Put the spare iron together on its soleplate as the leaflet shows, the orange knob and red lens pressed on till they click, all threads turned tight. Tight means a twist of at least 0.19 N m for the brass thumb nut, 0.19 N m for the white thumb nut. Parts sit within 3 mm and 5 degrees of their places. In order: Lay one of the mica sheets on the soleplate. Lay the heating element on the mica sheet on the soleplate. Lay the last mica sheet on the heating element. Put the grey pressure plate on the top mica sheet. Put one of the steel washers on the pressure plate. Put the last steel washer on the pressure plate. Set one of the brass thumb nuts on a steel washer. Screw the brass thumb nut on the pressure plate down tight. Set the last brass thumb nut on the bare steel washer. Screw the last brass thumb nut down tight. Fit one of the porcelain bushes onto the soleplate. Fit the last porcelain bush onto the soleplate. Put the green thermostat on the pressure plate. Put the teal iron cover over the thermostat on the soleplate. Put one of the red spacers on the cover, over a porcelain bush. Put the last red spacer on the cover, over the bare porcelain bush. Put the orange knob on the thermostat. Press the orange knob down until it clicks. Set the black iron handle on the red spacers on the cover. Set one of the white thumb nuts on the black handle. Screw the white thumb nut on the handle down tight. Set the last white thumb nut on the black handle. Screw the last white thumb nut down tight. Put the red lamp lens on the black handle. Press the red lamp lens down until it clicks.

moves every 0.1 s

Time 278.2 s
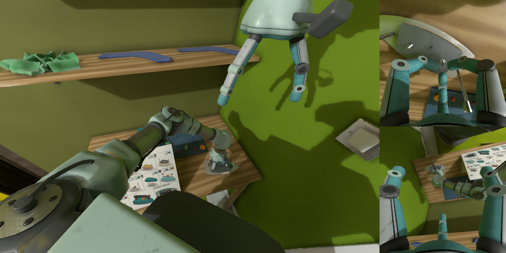C544 R532532312500600500409500542142t500418647i571541647m429541647e557471245 L539674348500600500451500413020t500518632i515491633m485491633e479580338

L500453499e494462511
L500457499
L500466499
L499479498
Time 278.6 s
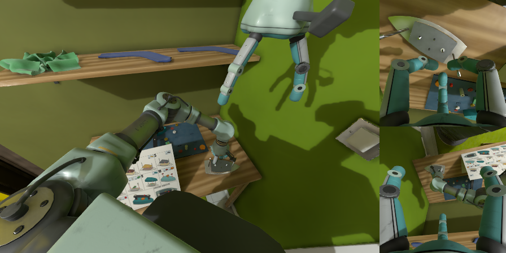C544 R532532312500600500409500542142t500418647i571541647m429541647e557471245 L539659348500600501451500413020t500518632i515491633m485491633e477568342

L500490499
L500497499
hold
hold
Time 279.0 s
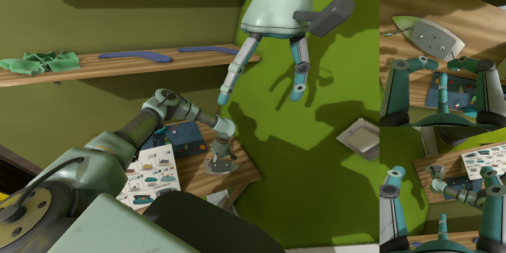C544 R532532312500600500409500542142t500418647i571541647m429541647e557471245 L539656348500600500451500413020t500518632i515491633m485491633e477566342

L500490499
L500479500
L501467506
L502466511
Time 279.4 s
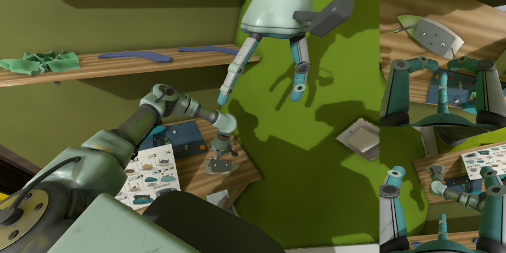C544 R532532312500600500409500542142t500418647i571541647m429541647e557471245 L539649349500600500451500413020t500518632i515491633m485491633e476562343

L502489510
L501518506
L500535501
L500532500
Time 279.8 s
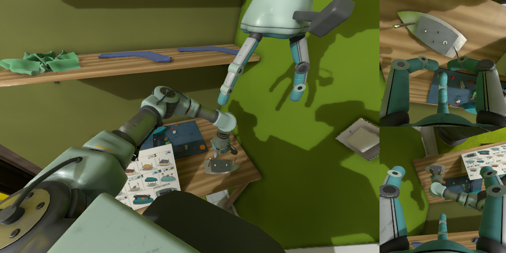C544 R532532312500600500409500542142t500418647i571541647m429541647e557471245 L540653351500600500451500413020t500518632i515491633m485491633e477564342

L500519499
hold
hold
hold
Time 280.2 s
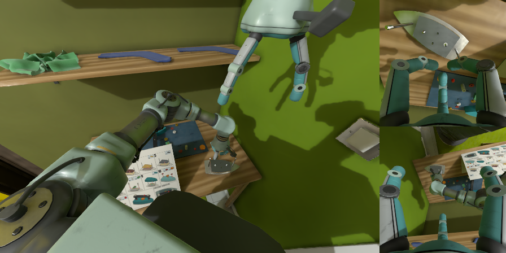C544 R532532312500600500409500542142t500418647i571541647m429541647e557471245 L540656351500600500451500413020t500518632i515491633m485491633e477567342

hold
hold
Lt500508506i507496506m493496506
Lt500524514i524486515m476486515
Lt500548516i540477516m460477516
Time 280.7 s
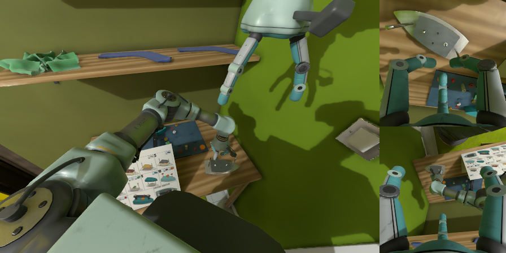C544 R532532312500600500409500542142t500418647i571541647m429541647e557471245 L540656351500600500451500413039t500527640i524487640m476487640e477567342

Lt500550508i546473507m454473507
Lt500536500i533480499m467480499
Lt500519496m482490496
hold
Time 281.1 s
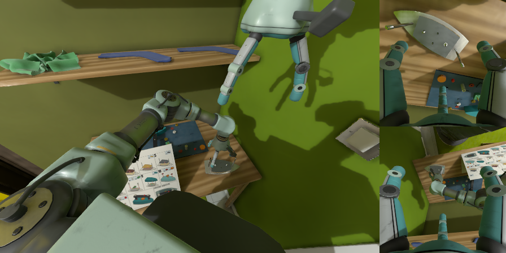C544 R532532312500600500409500542142t500418647i571541647m429541647e557471245 L540656351500600500451500413142t500579648i569460647m431460647e477567342

hold
Lt500501500i501500500m499499500
Li501500500
L500499499
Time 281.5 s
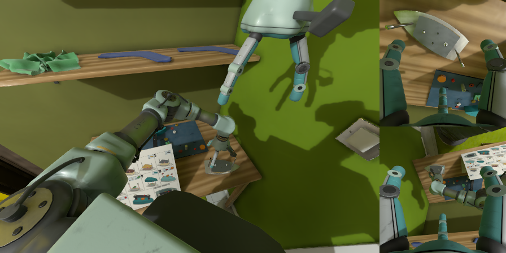C544 R532532312500600500409500542142t500418647i571541647m429541647e557471245 L540656351500600500451500413142t500582647i571459647m429459647e477567342

L499489499
L496480501500498500500
L480482510500490498500
L461493519500480497500
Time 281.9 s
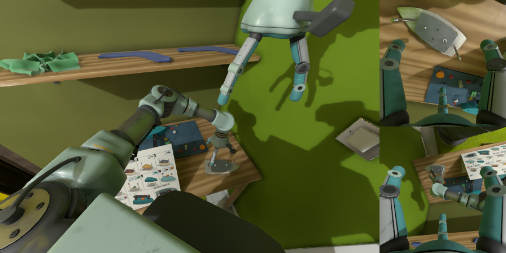C544 R532532312500600500409500542142t500418647i571541647m429541647e557471245 L536651353501600500456501410142t500582647i571459647m429459647e474563343

L443506529500472495500
L436512533500468495500
L433516535499467494500e439502503
L434516535499466495500e443504499
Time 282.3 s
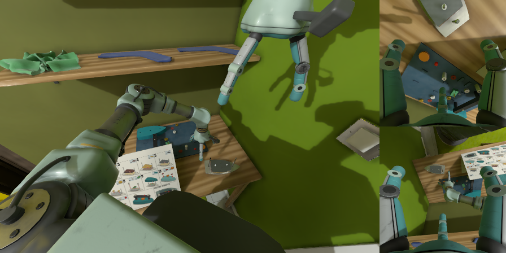C544 R532532312500600500409500542142t500418647i571541647m429541647e558471245 L515655365507600501493502400142t500582647i571459647m429459647e454563346

L434516535498466494500e445505496
L435515534498466495500e448509493
L434516534497467494500e452510491
L435516533497467494500
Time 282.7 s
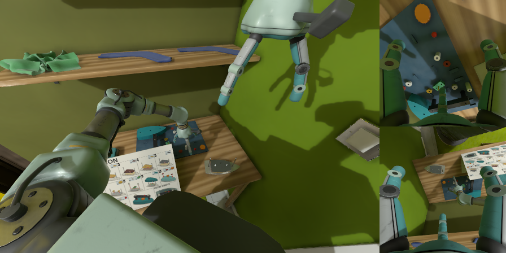C544 R532532312500600500409500542142t500418647i571541647m429541647e558471245 L492660377513599502533497406142t500582647i571459647m429459647e435566344

L439514533497469494500
L445513529497472495500
L458510522498479496500
L471507515498485498500
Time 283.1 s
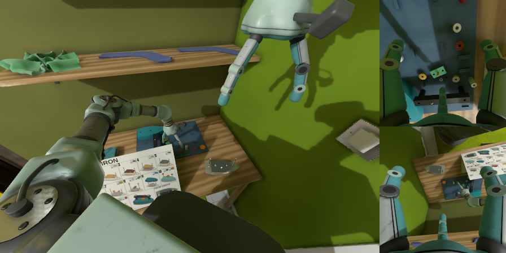C544 R533532312500600500409500542142t500418647i571541647m429541647e558471245 L474665387518598503561491421142t500582647i571459647m429459647e424570340

L485504507499492499500
hold
hold
hold
hold
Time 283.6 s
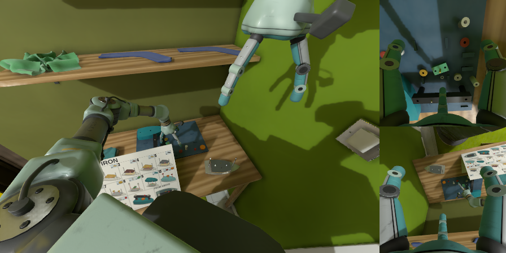C544 R533532312500600500409500542142t500418647i571541647m429541647e558471245 L472665389519598503564490424142t500582647i571459647m429459647e423572339

hold
hold
hold
hold
L502507498
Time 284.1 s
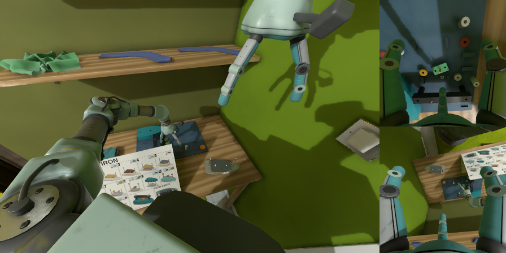C544 R533532312500600500409500542142t500418647i571541647m429541647e558471245 L472665389519598503564490424142t500582647i571459647m429459647e423571339

L502514499
L502523499
L502525501
L502523500
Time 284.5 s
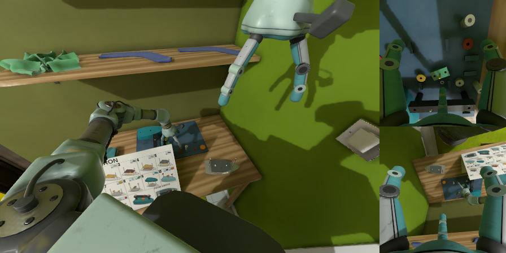C544 R533532312500600500409500542142t500418647i571541647m429541647e558471245 L472673389519598503564490424142t500582647i571459647m429459647e426576339

L502518500
L501513499
L501509498
hold
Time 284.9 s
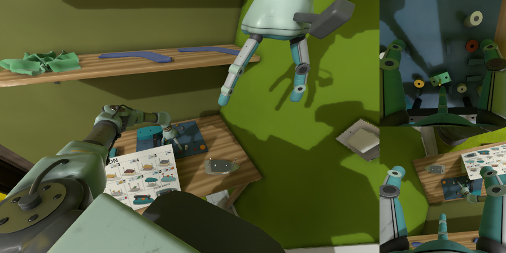C544 R533532312500600500409500542142t500418647i571541647m429541647e558471245 L472677389519598503564490424142t500582647i571459647m429459647e428580339

L501502498
hold
hold
hold
L503501499
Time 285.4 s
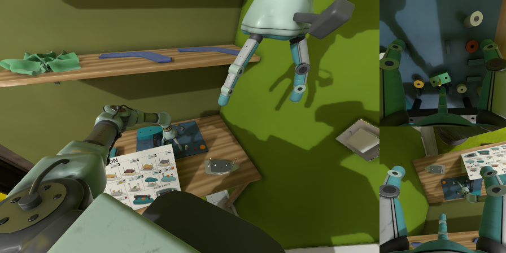C544 R533532312500600500409500542142t500418647i571541647m429541647e558471245 L472677389518598503564491424142t500582647i571459647m429458647e429580339

L506501499m501501500
L510501499m501501500
L511501498
L511501497
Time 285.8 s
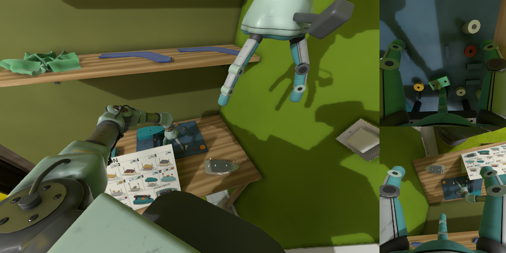C544 R533532312500600500409500542142t500418647i571541647m429541647e558471245 L475678389518598503564491424142t500582647i571459647m428458646e431581340

L510501495
L509500493m502502501
L508500491
L507500490
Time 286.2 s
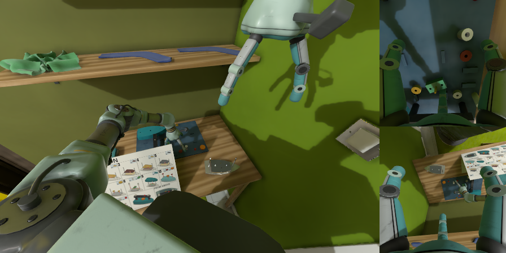C544 R532532312500600500409500542142t500418647i571541647m429541647e558471245 L478678388518598503564491424142t500582647i571459647m429459646e431580340

L506501490m502502502e501494502
L505501490e501493502
L505501489e499495501
L506501490
